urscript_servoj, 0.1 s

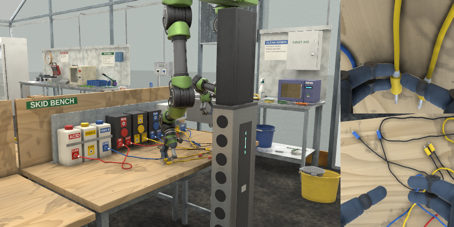R joints 9 -22 123 -43 -104 -114, 260 -329 202, -26 0 -97, 0 100 0, 27, tips 0 -23 129, 12 22 130, -12 21 131. L joints -35 -20 90 6 -103 22, 218 135 6, 14 8 -99, -96 27 -11, 7, tips 0 12 126, 12 -11 129, -12 -13 130. Torso joints 829. Base. Camera -920 1420 546, 65 -74 -16, -75 -66 0
servoj([0.1589, -0.3791, 2.1451, -0.7535, -1.8080, -1.9971]) # right
rq_move(200) # right
set_thumb([0.000, -0.023, 0.129]) # right
set_index([0.012, 0.022, 0.130]) # right
set_middle([-0.012, 0.021, 0.131]) # right
servoj([-0.6159, -0.3576, 1.5781, 0.1046, -1.8054, 0.3820]) # left
rq_move(241) # left
set_thumb([0.000, 0.012, 0.126]) # left
set_index([0.012, -0.011, 0.129]) # left
set_middle([-0.012, -0.013, 0.130]) # left
set_torso([0.829])
set_base([0.000, 0.000, 0.0000])

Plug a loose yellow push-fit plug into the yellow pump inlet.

rq_move(199) # right
set_thumb([0.000, -0.023, 0.130]) # right
set_index([0.012, 0.022, 0.131]) # right
set_middle([-0.012, 0.022, 0.131]) # right
servoj([-0.6248, -0.4408, 1.7867, 0.0856, -1.8512, 0.3627]) # left
rq_move(255) # left
set_thumb([0.000, -0.001, 0.118]) # left
set_index([0.012, -0.001, 0.123]) # left
set_middle([-0.012, 0.000, 0.123]) # left
set_base([0.000, 0.000, -0.0001])
